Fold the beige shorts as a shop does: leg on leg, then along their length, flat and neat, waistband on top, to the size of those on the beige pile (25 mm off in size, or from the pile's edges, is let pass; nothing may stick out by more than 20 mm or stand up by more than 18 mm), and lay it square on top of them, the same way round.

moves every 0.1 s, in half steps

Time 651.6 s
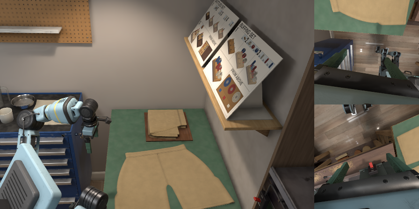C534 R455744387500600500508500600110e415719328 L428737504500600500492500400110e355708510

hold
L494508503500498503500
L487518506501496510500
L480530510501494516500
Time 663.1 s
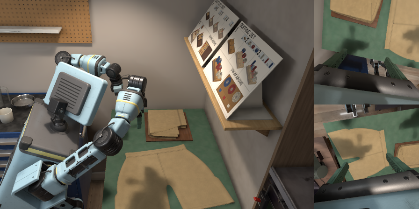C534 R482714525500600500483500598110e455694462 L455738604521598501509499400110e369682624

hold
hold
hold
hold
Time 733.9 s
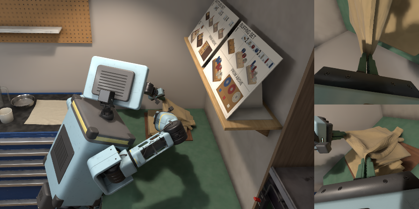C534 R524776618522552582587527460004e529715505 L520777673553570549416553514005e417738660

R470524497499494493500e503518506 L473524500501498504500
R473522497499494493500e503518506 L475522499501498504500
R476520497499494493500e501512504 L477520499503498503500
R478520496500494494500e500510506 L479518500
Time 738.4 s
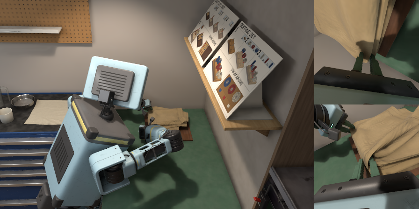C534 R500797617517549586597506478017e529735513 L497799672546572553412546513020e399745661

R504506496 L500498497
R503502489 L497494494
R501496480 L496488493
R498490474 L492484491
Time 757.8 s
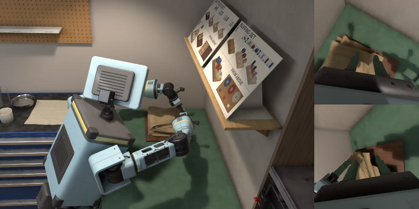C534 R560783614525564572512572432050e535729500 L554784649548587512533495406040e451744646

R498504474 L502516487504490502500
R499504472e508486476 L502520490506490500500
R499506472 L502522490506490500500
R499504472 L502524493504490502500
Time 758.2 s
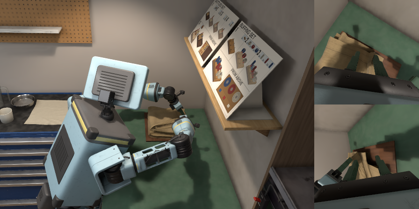C534 R560784608525564573512572432050e537727494 L554788646547586519540499408040e453745645

R497504473 L502526493
R498504474 L502528496501496501500e502506496
R498504477 L500526497500498500500e501504499
R498504480 L500522497
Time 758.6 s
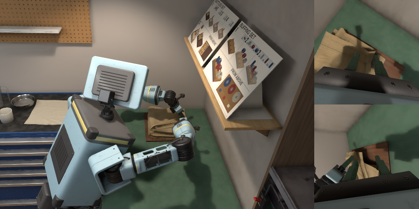C534 R559784603525564573512572432050e539727489 L554793645545586522543500410040e454747644

R498504483 L499520499
L500510500
hold
R500500500
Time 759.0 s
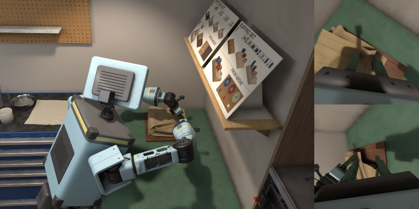C534 R559785601525564573512572432050e540727487 L554796645545586521543500410040e454748644

hold
L500500500500500500492
L501500499
L501500499500500500490
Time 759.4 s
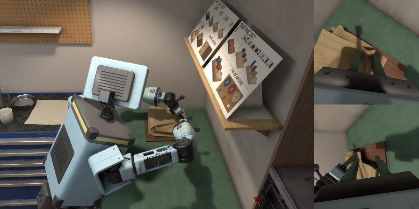C534 R559785600525564573512572432050e540727487 L554796645545586521543500410032e454748644

L502502496
L502502496500500500490
L502502496500500500490
L502500496500500500493
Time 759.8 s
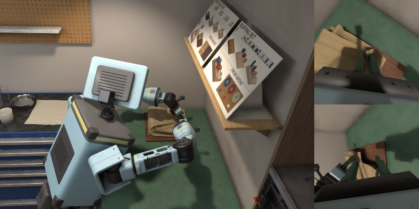C534 R559785600525564573512572432050e540727487 L555796644545586521543500410014e454748644

L502500496500500500493
L501500499500500500493
hold
L500502500
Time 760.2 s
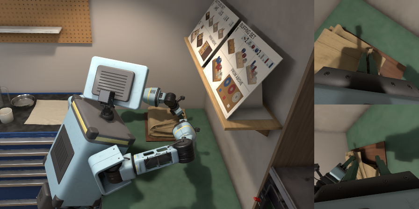C534 R559785600525564573512572432050e540727487 L555796644545586521543500410005e454748643

L500500500500500500495
L500500500
hold
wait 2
L502500496504502502500
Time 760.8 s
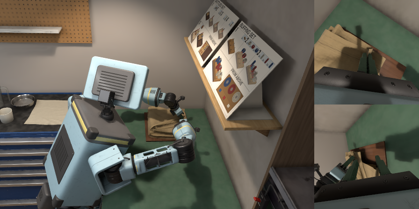C534 R559785601525564573512572432050e540727487 L555797644545586522543500410003e454749643

L502498493508504503500
L505496490510506505500
L505496490511508506500
L505498490512508508500
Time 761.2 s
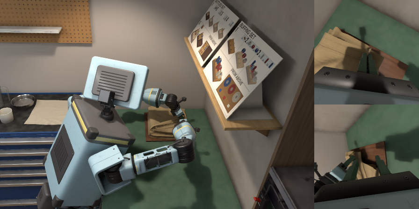C534 R559785600525564573512572432050e540727487 L556796642543586526538509408003e457747642

L506498489515508508500
L508500488517508509500
L506500489517510509500
L506500489517510509500
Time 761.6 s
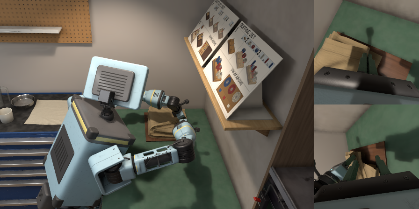C534 R559785600525564573512572432050e540727487 L557796640539586534530522407003e461746638

L506500486517510509500
L506502486515510508500
L506504489515508508500
L505504490514508506500
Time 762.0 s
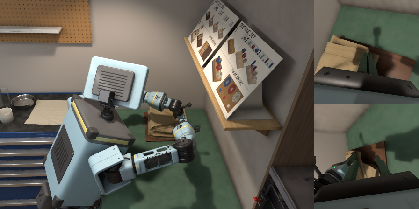C534 R559785601525564573512572432050e540727487 L558796637536584541522535409003e464745635

L505504490514508506500
L505504490511506506500
L503504492510504505500
hold
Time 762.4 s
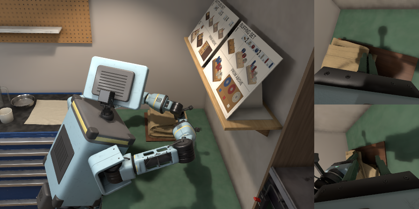C534 R559785600525564573512572432050e540727487 L559797635535582546517543411003e467745632

L501502499
L501500499500502500500
hold
L500500500
hold
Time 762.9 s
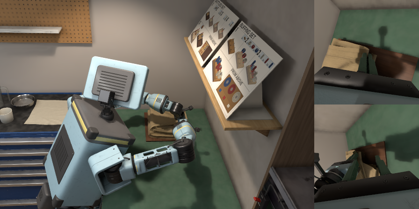C534 R559785600525564573512572432050e540727487 L559797635535582546516543411003e467745632

R500502492 L500500497501500501500
R501502483 L499502496506500503500e510492491
R503504476 L499502493508500506500
R503504473 L499500493511500506500
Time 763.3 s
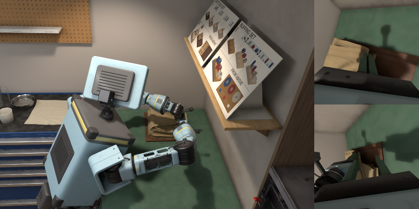C534 R559785597526564573512572432050e540727484 L559798634533581549515547413003e468744630

R503506470 L497500494511500506500
R502506469 L497500494511500506500
R502506466e504494472 L498500491512500508500
R503504468e503492470 L498502491512500508500
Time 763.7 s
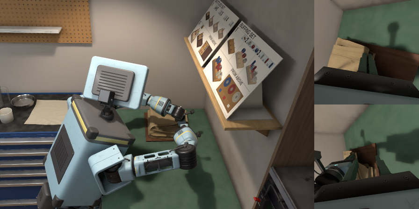C534 R560787590526564573512572432050e542727477 L558798632529578556512555417003e471744627

R503504470 L498502491511500506500
R501504472 L497502494511500506500
R501504477499500501500 L499500493508500506500
R501502480 L499500496507500505500
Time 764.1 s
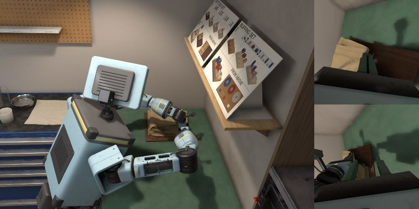C534 R560787584525564572512572432050e542727471 L558798631525575561509561422003e473744624

R501500489
R502500496 L499502499
hold
hold
L500498500
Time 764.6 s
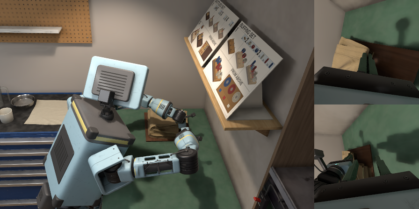C534 R560787583525564572512572432050e542727470 L558798631525574562509562422003e473744623

L500494500500500500515
hold
hold
hold
L500500497
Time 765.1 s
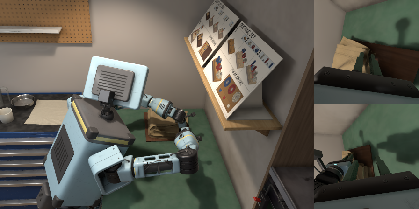C534 R560787583525564572512572432050e542727470 L558797631525574562509562422018e473743623

R496500501503500500500 L498492491
R493500501504500502500 L495482486
R490500501506498503500 L491474481
R489500502506498503500 L490470477
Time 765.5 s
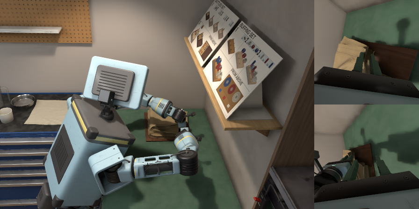C534 R559787583524563574511574434050e543729469 L557794628525574562509562422018e473742623

R489502502507498505500 L491474481496500501500
R489502502508496503500 L494480487491498502500
R487500504508496503500 L493480493490498501500
R484500503508498503500 L490478492489498499500
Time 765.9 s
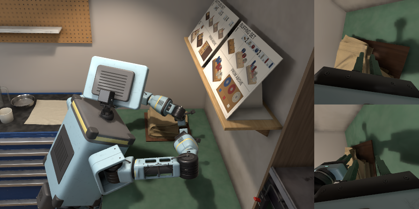C534 R556788584521559578511578438050e543732467 L555789625524577559509558419018e472739624

R484500503508498503500 L486476494487498501500
R483502502510496505500 L483474494486498502500e491480514
R484500503510496505500 L480472496486498502500
R483500502510496505500 L476472500486496502540
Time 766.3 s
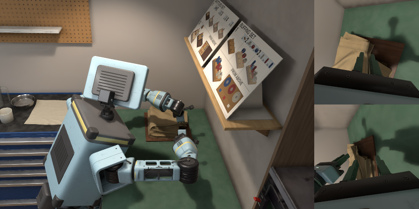C534 R553788585517554582510582444050e543737465 L552783623523583551510550414018e470735628

R481500503510496505500e500516492 L471470504483496502540
R480500505511496506500 L466468507483498502540
R480500505510496505500 L461466511483498502540
R481500503510496505500 L457466515483498502540
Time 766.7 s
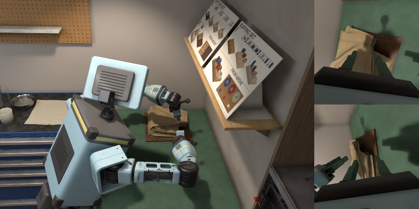C534 R549788585513548587508586450050e543742463 L544776625521589540511539409064e464733635

R483500505510496505500 L454466520483498502540
R483500505510496505540 L449466524483496502532
R483500502510496505500 L446466527483496502500
R484498501510496505500 L443466530483496502500e444486540
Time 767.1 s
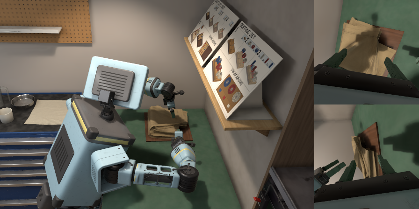C534 R545787586509542590506590457071e543748461 L534768630519594529513527405110e454731644

R486500502510496505500 L442466531483498502500
R484500503510498505500 L442466534483498502500
R484500503508498503500 L442472537484498503500
R487500504508496503500 L440472538486498502500
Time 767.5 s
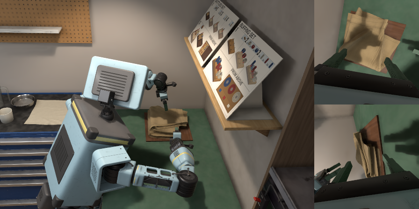C534 R542787587506536593504593463090e542754459 L521761637518597517514515402110e442729651

R489500502507496505500 L442472537486498502500
R489500502506498503500 L446474536489498502500
R490498501504498502500 L450476534489498502500
R493500501504498502500 L455478530490498501500
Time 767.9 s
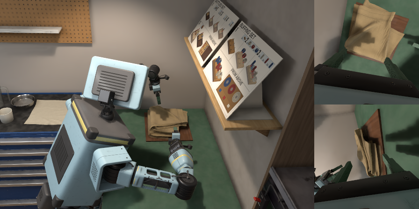C534 R539787587503532595503595468090e541757459 L509755645517598508515505401110e430729656

R496500501504500502500 L472488520496498501500
hold
hold
hold
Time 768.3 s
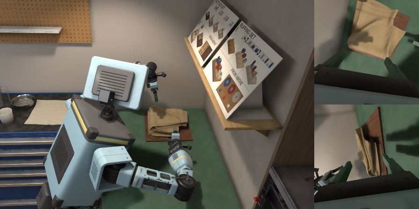C534 R539787587502531595502595469090e541759458 L505753647517598506516503401110e427729657

R515500505496500498460 L500500500500500500460
R531500510493502498500 L500500500500500500460
R540502518490502498500 L500500500500500500460
R541506522490504498500 L500500500500500500460
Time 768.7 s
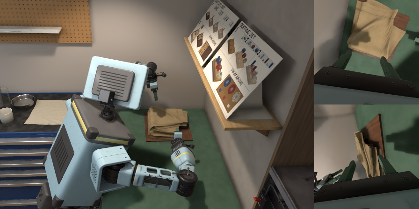C534 R544788589504535594503594465060e542752462 L505753647517598506516503401076e427729657

R541504527489504497500
R539508534486504496500
R538508541486504496500
R532512547486504496500
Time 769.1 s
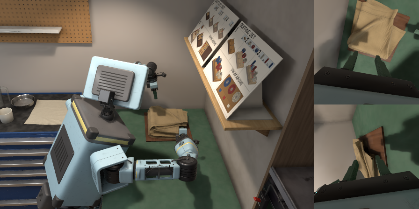C534 R553789597507543590504590457050e543740474 L505753647517598506516503401050e427729657

R526512552485506495500
R520514555485506495500
R514516554483506496500
R512516554485506495500e436426623
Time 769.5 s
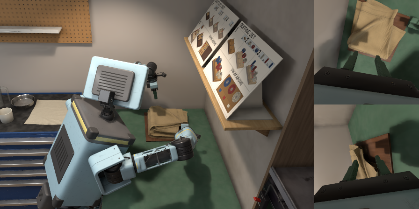C534 R557793608511553584504584446050e537727496 L505753647517598506516503401050e427729657

R510512553487504495500e428448617
R507510550490504498500e436480593
R499518541492502500500e460512560
R501496540e476514536
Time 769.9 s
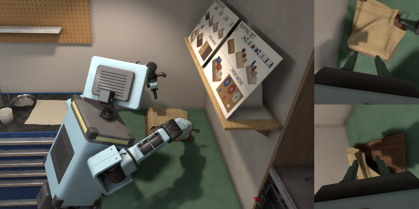C534 R558794620514558580506580441050e524721516 L505753647517598506516503401050e427729657

R496516528e485526525
R497508524e491520517
R498506513500502500500
hold
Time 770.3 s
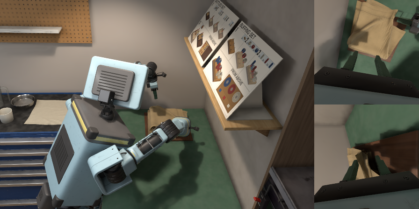C534 R558796624515558580505580440050e522725520 L505753647517598506516503401050e427729657

hold
R496502501501500501500
hold
hold
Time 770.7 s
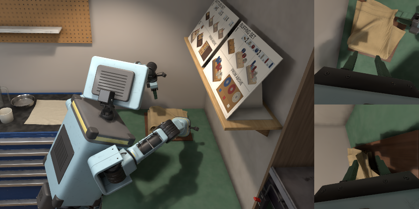C534 R558796625515558580505580441050e522725520 L505753647517598506516503401050e427729657

hold
R494502503
R497500506503500500500
R497496508504500499500
R499494511506502497500
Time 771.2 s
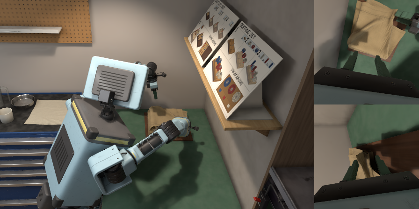C534 R558795626516556581506581442050e523726519 L505753647517598506516503401050e427729657

R501492513507504496500
R505490512507506493500
R509488513505508493500
R511490509503508494500e501510499
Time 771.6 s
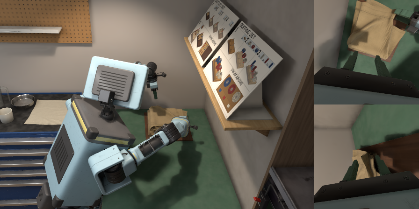C534 R559793628523552582507583445050e524729518 L505753647517598506516503401050e427729657

R510492505500508494500e513520488 Le496494501
R511500498496508496500e516524482
R510502496493506498500e513524485
R505508493492504500500e512522489
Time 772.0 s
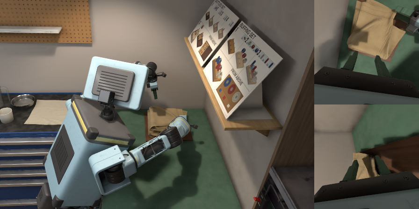C534 R561793628528554579505581442050e526733516 L505753647517598506516503401050e427729657

R502504493490502501500e511520488
R493510490487498504500
R492508488488494505500e510518491
R491506490488494505500e509518489
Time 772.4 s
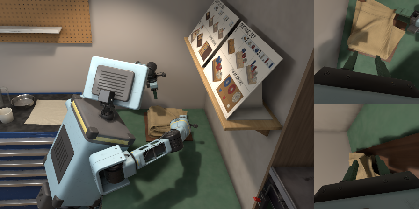C534 R560795626525562574504576435050e528736514 L505753647517598506516503401050e427729657

R489508491491492505500
R486504494494492505500
R489504494494494505500
R492500497496494504500
